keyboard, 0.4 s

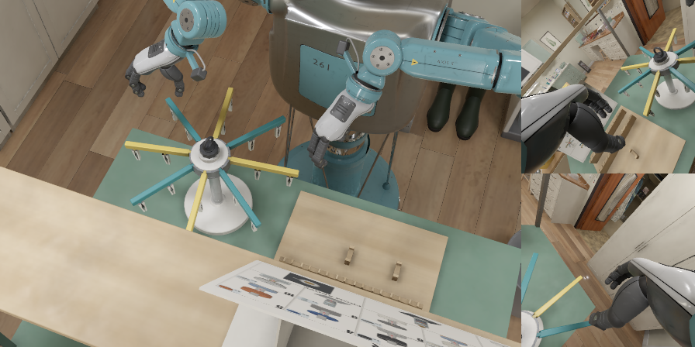R -231 1059 820, 0 100 0, -100 0 8, 62, tips 15 8 124, 21 85 125, 4 85 125. L 108 1067 684, 0 100 0, 68 0 74, 50, tips 15 -14 124, 21 -80 125, 4 -79 125. Base. Camera 1400, -2 86 51, 100 2 0

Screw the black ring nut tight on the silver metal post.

esc
